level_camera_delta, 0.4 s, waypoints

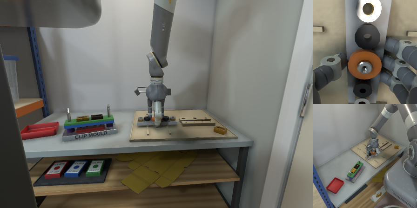R 4 257 703, 0 100 2, -8 -2 100, 49, tips 0 -37 175, 30 35 178, 0 35 178, -30 35 177. Camera 292, 0 25 97, 100 -1 0

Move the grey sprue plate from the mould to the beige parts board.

R500501500500500500507t500496500i500504500m500504500r500504500
